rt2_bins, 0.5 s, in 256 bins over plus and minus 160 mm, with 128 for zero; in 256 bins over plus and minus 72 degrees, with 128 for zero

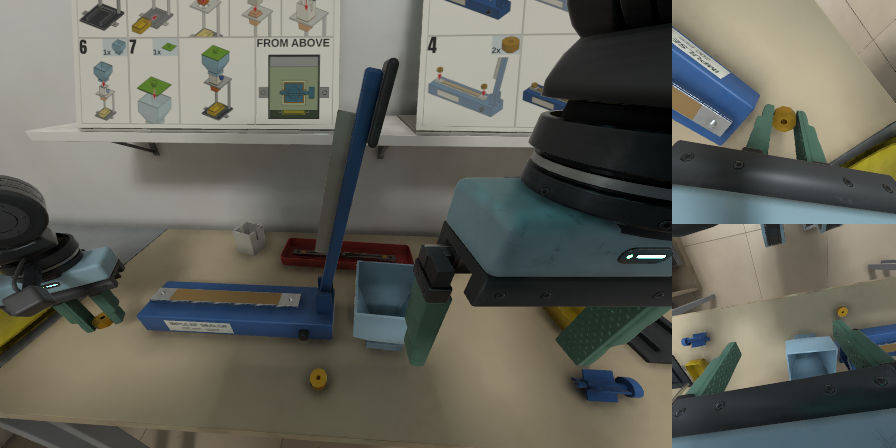R 346 -120 988, 0 0 -100, 0 100 0, 110. L 481 385 818, 2 1 -100, -43 90 0, 25. Base. Camera 255 0 1152, 84 0 -54, 0 -100 0

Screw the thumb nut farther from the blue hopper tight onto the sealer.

0 128 128 128 128 128 128 0 160 112 146 127 128 204 254 128 128 128
